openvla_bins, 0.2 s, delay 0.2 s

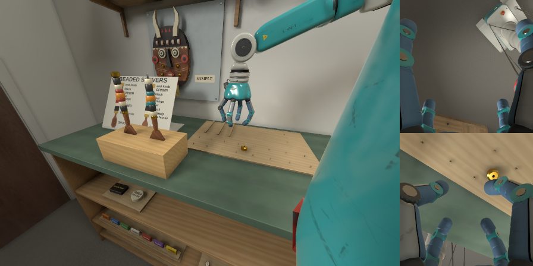R 121 -45 469, 0 90 43, 85 22 -47, 57, tips 0 -35 123, 35 0 123, 0 35 123, -35 0 123. L -390 -170 -41, 0 90 44, 66 -33 67, 126, tips 0 73 123, 73 0 123, 0 -73 123, -73 0 123. Base. Head -49 26. Camera 1103, 0 -90 -44

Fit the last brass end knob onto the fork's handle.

142 143 138 128 125 126 116 128 128 128 128 128 128 128 128 128 128 128 128 128 128 128 128 128 128 255 128 128 128 128 128 128 128 128 128 128 128 128 128 128 128 128 128
